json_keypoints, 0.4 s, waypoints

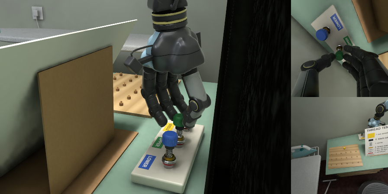R 794 -42 855, 14 15 -98, -75 66 0, 23, tips 0 -25 175, 30 20 177, 0 22 178, -30 21 177. Camera 843 -566 1077, -21 92 -34, 97 23 2
{"arm": {"points": [777.6, -60.0, 972.6, 810.2, -56.0, 855.2, 777.6, -27.5, 855.1], "thumb": [0.0, -24.7, 175.4], "index": [30.3, 20.1, 177.3], "middle": [0.0, 21.9, 177.9], "ring": [-30.3, 20.9, 177.1]}}

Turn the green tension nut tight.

{"arm": {"points": [768.8, -47.3, 973.5, 796.5, -54.2, 856.1, 788.7, -27.0, 856.1], "thumb": [0.0, -19.2, 173.7], "index": [30.3, 19.2, 176.8], "middle": [0.0, 16.9, 177.3], "ring": [-30.3, 18.9, 177.2]}}
